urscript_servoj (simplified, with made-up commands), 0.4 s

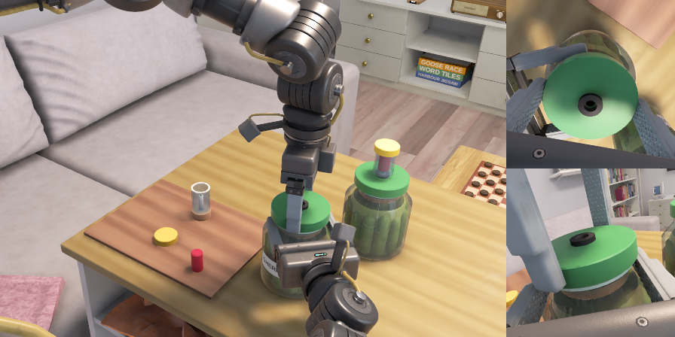R joints 52 13 -95 63 21 19 -118, 630 92 870, 42 91 1, 91 -42 0, 83. L joints 99 -1 -128 60 -60 25 -76, 631 97 899, 0 0 -100, 77 63 0, 92. Torso joints 744. Camera 132 -455 1429, 50 68 -53, 81 -58 2
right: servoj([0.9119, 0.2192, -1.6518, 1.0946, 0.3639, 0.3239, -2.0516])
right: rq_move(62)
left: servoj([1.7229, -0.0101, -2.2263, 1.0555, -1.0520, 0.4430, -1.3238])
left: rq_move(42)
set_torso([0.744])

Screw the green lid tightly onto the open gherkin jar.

right: servoj([0.9051, 0.2112, -1.6515, 1.0734, 0.3662, 0.3374, -2.0520])
right: rq_move(85)
left: servoj([1.7252, -0.0195, -2.2477, 1.0481, -1.0315, 0.4571, -2.1532])
left: rq_move(65)
